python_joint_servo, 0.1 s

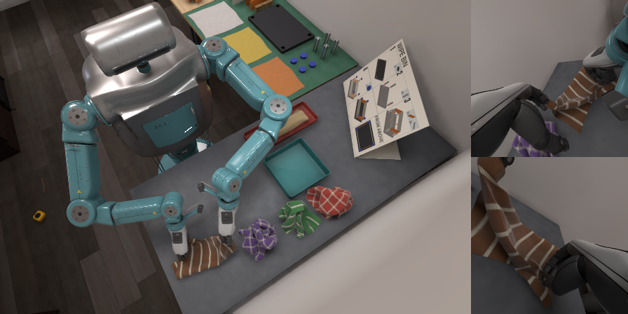R joints 62 33 -73 105 19 -96 95, 538 -176 772, 3 -1 -100, 86 -51 3, 1, tips 16 44 120, 21 58 123, 4 61 123. L joints 92 17 -89 88 57 -64 48, 574 -14 876, -5 2 -100, -87 49 5, 70, tips 15 -4 125, 21 -90 126, 4 -89 125. Torso joints 234. Base. Camera 757 -40 1781, -40 19 -90, 51 86 -5
right.servo_j([1.081, 0.570, -1.278, 1.830, 0.328, -1.677, 1.650])
right.gripper.move(0.001)
right.move_thumb(0.016, 0.044, 0.120)
right.move_index(0.021, 0.058, 0.123)
right.move_middle(0.004, 0.061, 0.123)
left.servo_j([1.613, 0.291, -1.551, 1.530, 1.002, -1.110, 0.835])
left.gripper.move(0.070)
left.move_thumb(0.015, -0.004, 0.125)
left.move_index(0.021, -0.090, 0.126)
left.move_middle(0.004, -0.089, 0.125)
torso.move(0.234)
base.move(0.000, 0.000, 0.000)

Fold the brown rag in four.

right.servo_j([1.078, 0.569, -1.280, 1.827, 0.328, -1.674, 1.650])
right.gripper.move(0.000)
right.move_thumb(0.017, 0.052, 0.117)
right.move_index(0.021, 0.051, 0.122)
right.move_middle(0.004, 0.058, 0.123)
left.servo_j([1.613, 0.291, -1.551, 1.528, 1.003, -1.110, 0.833])
left.move_thumb(0.015, -0.004, 0.124)
left.move_index(0.021, -0.089, 0.126)
left.move_middle(0.004, -0.090, 0.125)
